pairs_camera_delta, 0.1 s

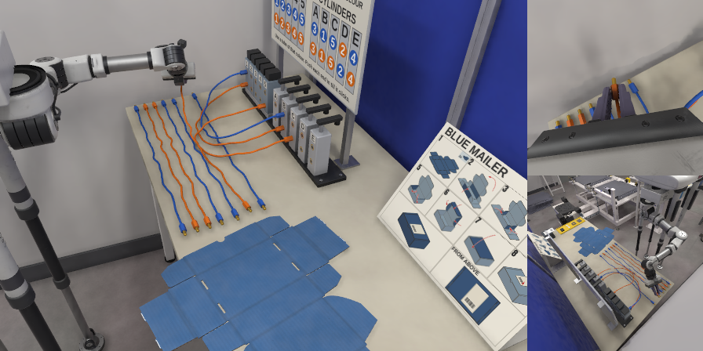R -295 -343 1618, -8 10 99, 99 -6 8, 14. Base. Camera 847, 0 -78 -63

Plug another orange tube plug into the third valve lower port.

position x=+20 y=-25 z=-28 rotation rx=+0.0 ry=+6.1 rz=+5.0 grip=-14 | base forward=+0 left=+0 turn_left=+0.0
